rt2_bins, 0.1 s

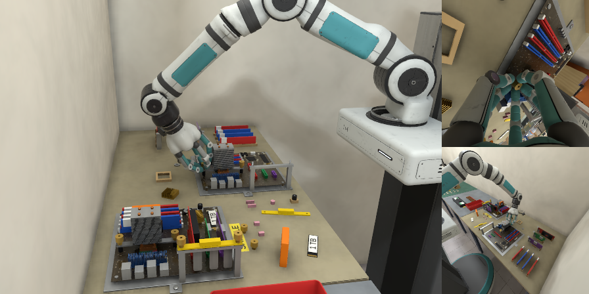R 536 -194 850, -51 -15 -84, -81 41 42, 19, tips 0 -16 147, 17 -5 146, 10 16 146, -10 14 147, -15 -5 147. Base. Camera 681 845 1332, -18 -91 -38, -98 19 1

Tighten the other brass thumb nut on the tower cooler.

0 128 128 128 128 128 128 235 128 129 128 128 128 128 128 128 128 129 127 128 129 128 128 128 128 128
